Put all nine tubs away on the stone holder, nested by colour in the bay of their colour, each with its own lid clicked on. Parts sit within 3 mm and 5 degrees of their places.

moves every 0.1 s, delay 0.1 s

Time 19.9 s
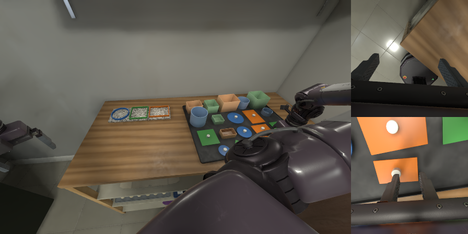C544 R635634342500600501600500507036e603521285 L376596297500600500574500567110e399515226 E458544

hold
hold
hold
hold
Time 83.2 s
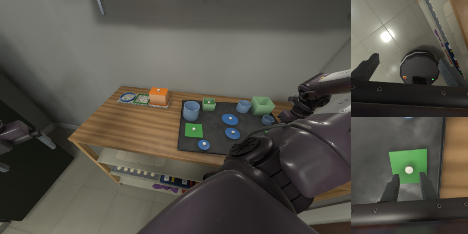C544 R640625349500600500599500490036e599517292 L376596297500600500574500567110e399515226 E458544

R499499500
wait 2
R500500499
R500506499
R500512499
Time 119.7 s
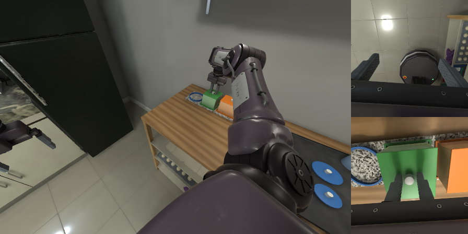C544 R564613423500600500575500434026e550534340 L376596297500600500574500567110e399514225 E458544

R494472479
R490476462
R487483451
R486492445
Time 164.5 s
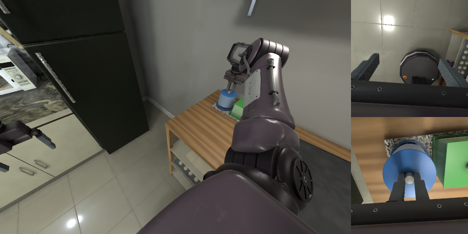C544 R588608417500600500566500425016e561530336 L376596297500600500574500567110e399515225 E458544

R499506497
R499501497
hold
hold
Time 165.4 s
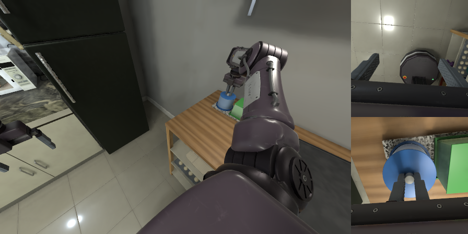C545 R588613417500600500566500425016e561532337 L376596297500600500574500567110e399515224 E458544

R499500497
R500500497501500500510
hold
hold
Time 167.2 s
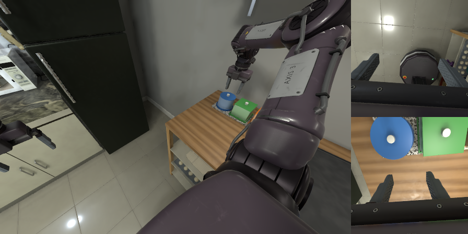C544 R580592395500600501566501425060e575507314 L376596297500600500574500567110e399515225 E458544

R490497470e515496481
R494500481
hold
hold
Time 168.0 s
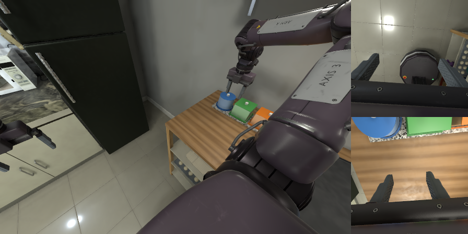C544 R577591384500600500566500425060e581506307 L376596297500600500574500567110e399515225 E458544

hold
hold
R500499499
hold
hold
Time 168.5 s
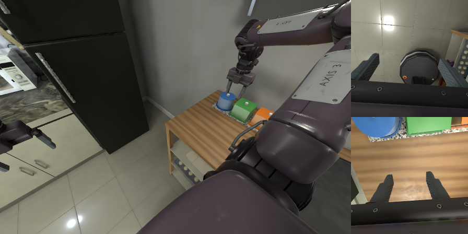C544 R577591384500600500566500425060e580506307 L376596297500600500574500567110e399515225 E458544

hold
hold
hold
hold
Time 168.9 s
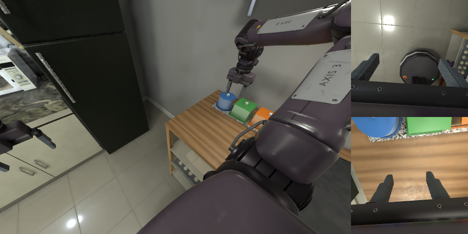C544 R577591384500600500566500425060e580506307 L376596297500600500574500567110e399515225 E458544

hold
hold
hold
hold
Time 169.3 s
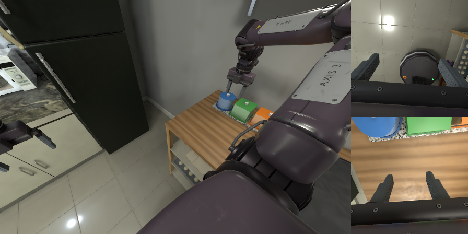C544 R577591384500600500566500425060e580506307 L376596297500600500574500567110e399515225 E458544

done
